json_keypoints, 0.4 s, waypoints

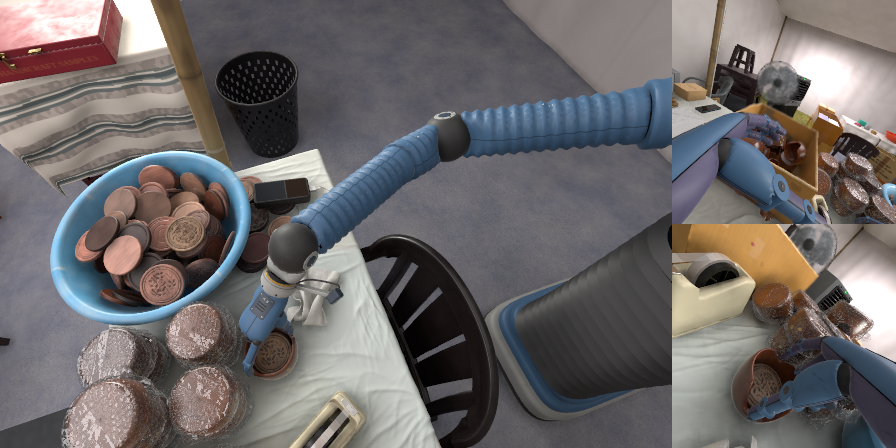R 995 -198 50, 11 11 -99, 83 53 15, 53, tips 25 3 147, 23 111 142, 6 31 68, -9 28 62. L 796 183 339, 65 -65 -38, -72 -69 -5, 116, tips 15 27 139, 23 -111 142, 6 -111 142, -11 -111 137. Camera 891 -9 785, -12 -48 -87, -95 32 -4
{"right": {"points": [982.0, -211.8, 168.3, 965.0, -217.8, 44.2, 1025.5, -179.1, 55.4], "thumb": [24.6, 3.4, 147.0], "index": [23.3, 111.4, 141.9], "middle": [5.8, 30.7, 67.6], "ring": [-9.0, 28.4, 61.7]}, "left": {"points": [718.0, 261.8, 385.1, 747.0, 136.4, 335.3, 845.4, 230.2, 342.6], "thumb": [15.1, 26.8, 138.8], "index": [23.1, -110.9, 142.2], "middle": [6.0, -110.8, 142.1], "ring": [-10.5, -111.5, 137.5]}}

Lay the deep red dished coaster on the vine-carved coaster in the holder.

{"right": {"points": [978.6, -217.1, 208.1, 956.3, -225.5, 83.3, 1025.8, -181.2, 95.7], "thumb": [23.0, -7.8, 145.4], "index": [23.2, 111.5, 141.8], "middle": [5.8, 30.6, 67.9], "ring": [-9.0, 28.5, 61.7]}, "left": {"points": [718.0, 260.8, 385.4, 747.0, 135.5, 335.7, 845.5, 229.3, 343.1]}}
